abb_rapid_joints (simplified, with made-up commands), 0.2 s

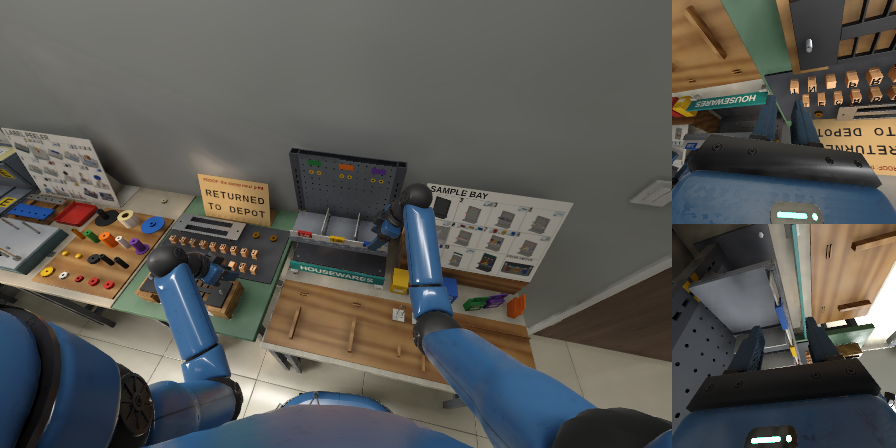R joints -6 27 88 22 -106 -66, 593 -78 253, 7 36 -93, -99 17 -1, 58. L joints 34 2 115 24 -105 -57, 451 359 216, 35 -23 -91, 53 85 -1, 24. Torso joints 793. Base. Camera 106 6 925, 62 5 -78, 8 -100 0
T_ROB_R: MoveAbsJ [-6.4,26.6,88.1,21.7,-106.5,-66.3], v10, fine, tool0;
T_ROB_R: g_MoveTo 58.4;
T_ROB_L: MoveAbsJ [33.6,2.2,114.7,23.6,-105.2,-56.9], v10, fine, tool0;
T_ROB_L: g_MoveTo 23.9;
Set_torso [793.3];
Set_base [0.0,0.0,0.0];

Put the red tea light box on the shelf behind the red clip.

T_ROB_R: MoveAbsJ [-5.4,24.1,93.3,20.3,-107.2,-59.9], v150, fine, tool0;
T_ROB_R: g_MoveTo 67.8;
Set_base [0.0,0.1,0.0];
